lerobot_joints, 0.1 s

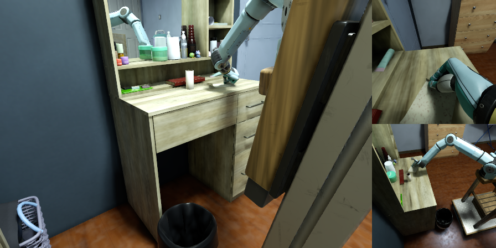R joints 48 70 32 78 60 -52 -3, 902 -546 765, 61 -25 -75, -35 -94 3, 0, tips 15 40 125, 16 53 126, 6 45 63, -10 43 56, -22 41 51. Torso joints 583. Camera 49 384 1002, 75 -55 -37, -60 -80 -4
{"j1.pos": 48.2, "j2.pos": 70.0, "j3.pos": 32.1, "j4.pos": 78.3, "j5.pos": 60.0, "j6.pos": -52.3, "j7.pos": -2.8, "grip.pos": 0, "thumb_x.pos": 15.1, "thumb_y.pos": 40.3, "thumb_z.pos": 125.1, "index_x.pos": 16.5, "index_y.pos": 53.0, "index_z.pos": 126.0, "middle_x.pos": 6.0, "middle_y.pos": 44.8, "middle_z.pos": 63.3, "ring_x.pos": -10.1, "ring_y.pos": 43.0, "ring_z.pos": 56.4, "little_x.pos": -21.7, "little_y.pos": 41.4, "little_z.pos": 51.5, "t1.pos": 583.1}

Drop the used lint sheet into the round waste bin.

{"j1.pos": 48.9, "j2.pos": 67.5, "j3.pos": 33.1, "j4.pos": 80.0, "j5.pos": 61.4, "j6.pos": -52.7, "j7.pos": -4.2, "grip.pos": 0, "thumb_x.pos": 16.1, "thumb_y.pos": 59.3, "thumb_z.pos": 118.1, "index_x.pos": 19.5, "index_y.pos": 35.0, "index_z.pos": 119.0, "middle_x.pos": 6.0, "middle_y.pos": 44.8, "middle_z.pos": 63.2, "ring_x.pos": -10.0, "ring_y.pos": 42.6, "ring_z.pos": 56.4, "little_x.pos": -21.2, "little_y.pos": 41.1, "little_z.pos": 51.8, "t1.pos": 582.5}
